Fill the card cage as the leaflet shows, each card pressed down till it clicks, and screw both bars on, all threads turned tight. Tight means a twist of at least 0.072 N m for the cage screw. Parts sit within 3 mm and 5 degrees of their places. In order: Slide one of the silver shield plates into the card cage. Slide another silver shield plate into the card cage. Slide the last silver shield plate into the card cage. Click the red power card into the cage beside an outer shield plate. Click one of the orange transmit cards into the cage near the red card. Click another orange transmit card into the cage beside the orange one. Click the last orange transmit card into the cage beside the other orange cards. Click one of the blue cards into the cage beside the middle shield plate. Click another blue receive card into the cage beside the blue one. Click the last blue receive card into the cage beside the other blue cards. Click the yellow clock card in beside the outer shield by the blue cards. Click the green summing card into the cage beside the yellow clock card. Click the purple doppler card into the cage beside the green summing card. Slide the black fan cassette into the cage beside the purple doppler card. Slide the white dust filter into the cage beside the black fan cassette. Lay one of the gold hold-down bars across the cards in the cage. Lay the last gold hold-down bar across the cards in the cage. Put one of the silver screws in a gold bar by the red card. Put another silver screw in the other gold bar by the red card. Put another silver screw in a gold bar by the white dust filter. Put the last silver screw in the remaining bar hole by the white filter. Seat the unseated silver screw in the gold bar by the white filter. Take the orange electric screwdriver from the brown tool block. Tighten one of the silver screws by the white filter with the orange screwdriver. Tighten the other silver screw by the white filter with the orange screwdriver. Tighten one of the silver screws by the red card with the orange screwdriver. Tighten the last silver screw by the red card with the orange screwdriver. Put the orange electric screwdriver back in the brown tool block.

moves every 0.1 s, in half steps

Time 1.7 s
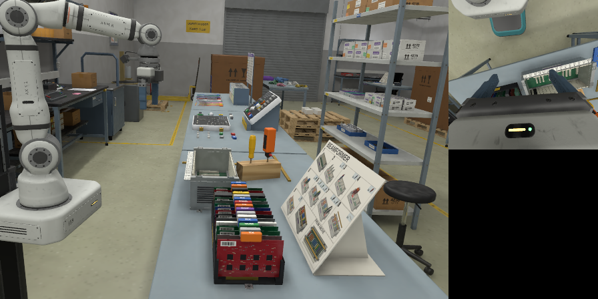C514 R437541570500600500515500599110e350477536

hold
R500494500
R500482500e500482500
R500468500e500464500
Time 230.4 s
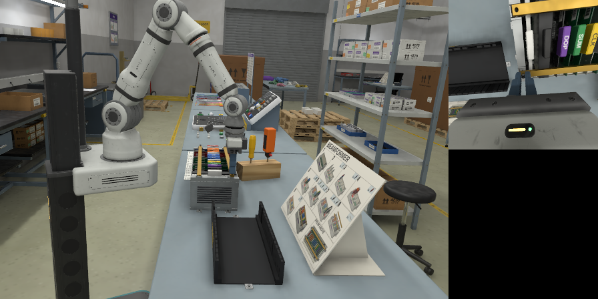C514 R510595562500600500496500600008e452465581

R500510500
R500510500
R500500500
hold
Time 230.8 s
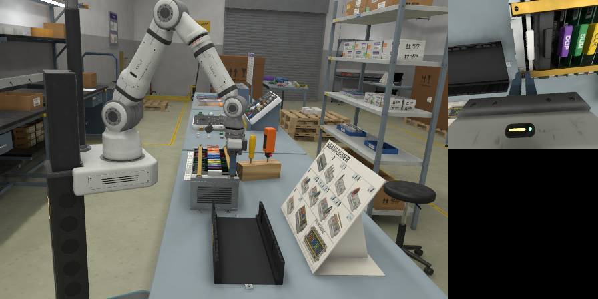C514 R510596562500600500496500600008e453466580

hold
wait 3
R500500500500500500510
R500500500500500500508
hold
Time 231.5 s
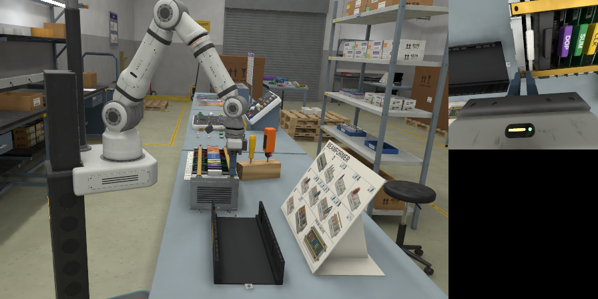C514 R510596562500600500496500600015e453466580

hold
R500498500
R498488501
R499474502
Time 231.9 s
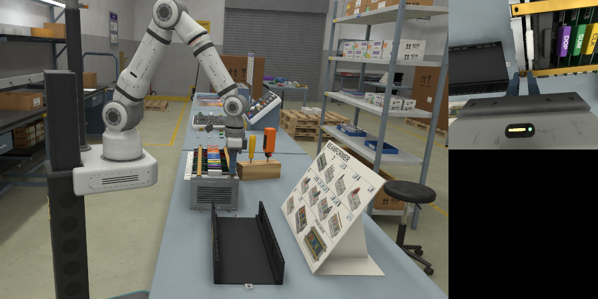C514 R510595562500600500496500600016e452465581

R492466531
R482466567500500500506
R475474593
R473482604
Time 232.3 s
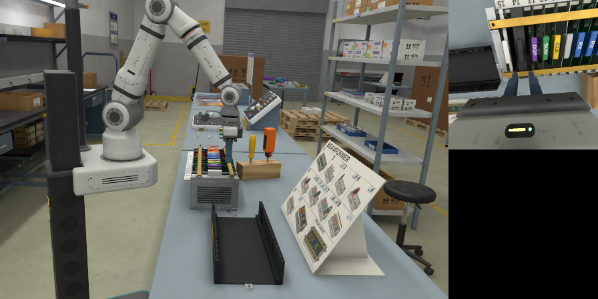C514 R506588575500600500496500600022e444461588

R476486605
R476490607
R474492608
R474494608
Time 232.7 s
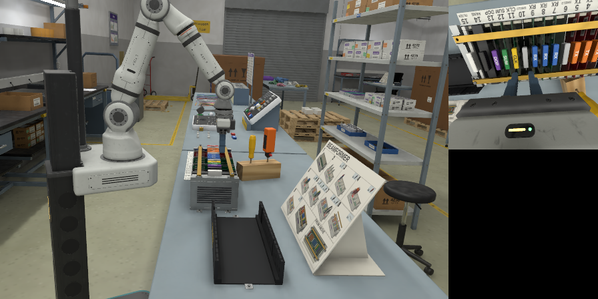C514 R500586601500600499496501600022e438458596

R477496609
R475498610
R472500608502498501500
R472500608
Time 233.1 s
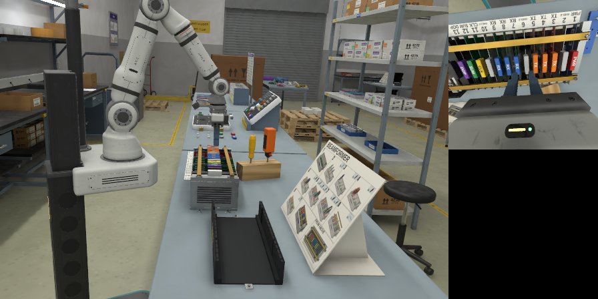C514 R495585625500600499495501600022e435458604

R472502608
R470504607
R468506607
R466506606
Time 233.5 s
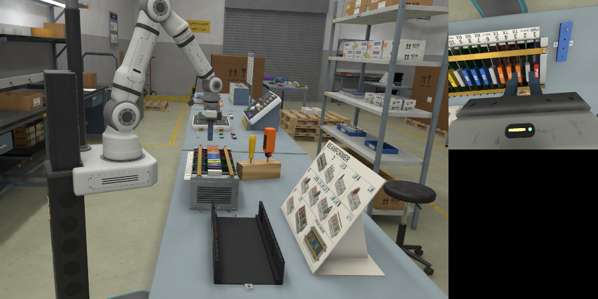C514 R488586648500600500495500600022e434459612

R463514603
R460524601
R454538595
R452552587
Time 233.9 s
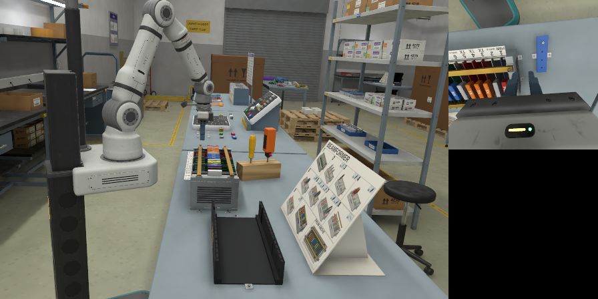C514 R478592669500600500495500600022e436462624

R453568572
R455580559
R461586547
R467586540
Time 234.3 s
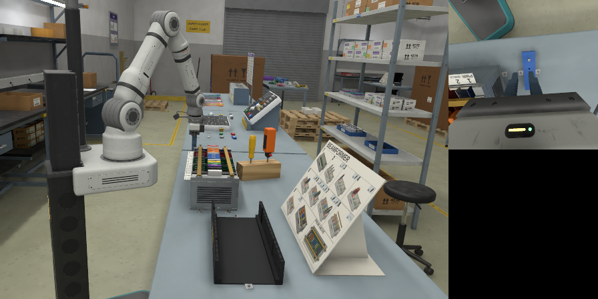C514 R469610681500600500495500600022e440470640

R476570527
R486544516
R492522508
hold
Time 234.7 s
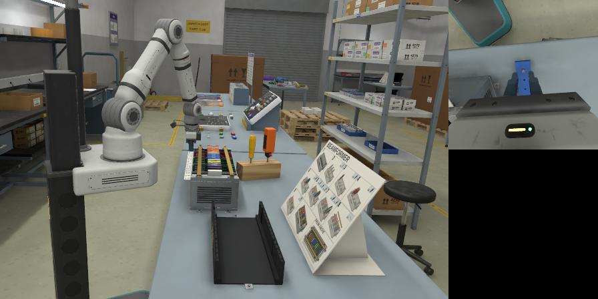C514 R466618685500600500495500600022e442476649

hold
hold
hold
hold
R502510499
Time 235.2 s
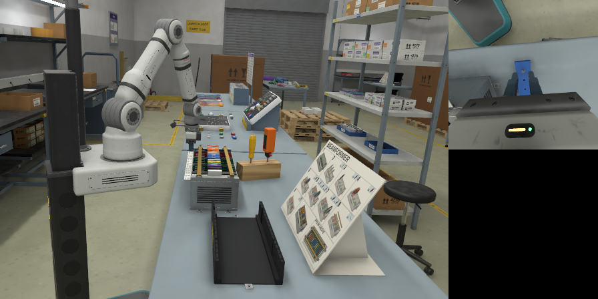C514 R466619685500600501495499600022e442477649

R502520499
R502526499
R500524500
R499522498
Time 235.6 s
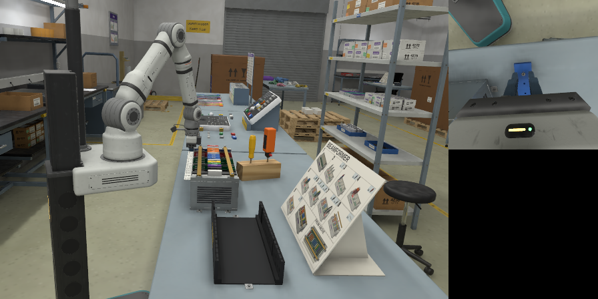C514 R466624685500600500495499600022e445480652

R500518500
R500510500
R500504500
hold
R500500500500500500478
